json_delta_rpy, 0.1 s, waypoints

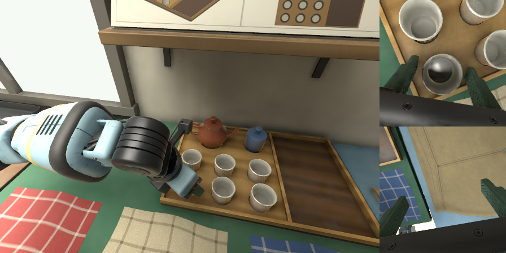R 383 -484 1026, 0 0 -100, 0 -100 0, 110. L 464 71 828, 36 -23 -90, -54 -84 0, 71. Base. Head 12 40. Camera 231 17 1204, 75 15 -64, 20 -98 0

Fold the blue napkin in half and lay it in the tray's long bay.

{"left": {"position": {"x": -0.6, "y": 3.1, "z": 16.5}}, "base": {"forward": -0.5, "left": 0.0, "turn_left": 0.0}}
